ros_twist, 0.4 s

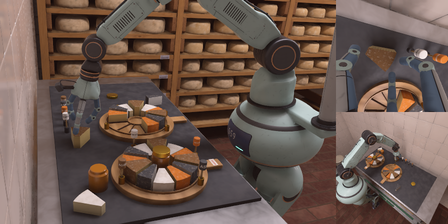R 599 -143 883, 19 -6 -98, -27 -96 0, 74, tips 0 -82 146, 23 13 146, -23 13 147. Base. Camera 698 886 1359, -34 -85 -39, -94 34 8

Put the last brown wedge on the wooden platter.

twist: {linear: {x: -0.002, y: 0.000, z: -0.075}, angular: {x: 0.00, y: -0.02, z: -0.01}}
gripper: {position: 0.074}
thumb: {thumb_x: 0.000, thumb_y: 0.000, thumb_z: 0.000}
index: {index_x: 0.000, index_y: 0.000, index_z: 0.000}
middle: {middle_x: 0.000, middle_y: 0.000, middle_z: 0.000}
cmd_vel: {linear: {x: 0.000, y: 0.000}, angular: {z: 0.000}}
